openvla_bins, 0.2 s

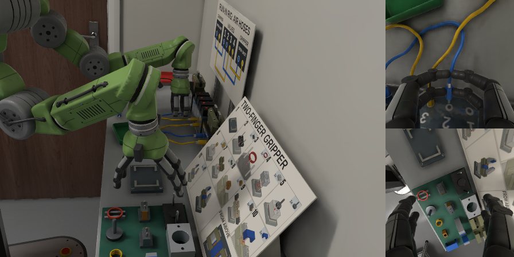R -97 123 798, 2 83 56, 98 10 -18, 126, tips 18 -74 147, 18 74 147, -18 74 147, -18 -74 147. L -52 -47 1325, -6 94 33, -18 -34 92, 0, tips 18 8 130, 18 -6 130, -18 -12 129, -18 11 129. Base. Camera 642, 10 -87 -49

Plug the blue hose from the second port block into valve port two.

128 128 128 128 128 128 255 128 128 128 128 128 128 128 128 128 128 128 128 130 128 128 128 128 128 0 128 128 128 128 128 128 128 128 128 128 128 128 128 128 128
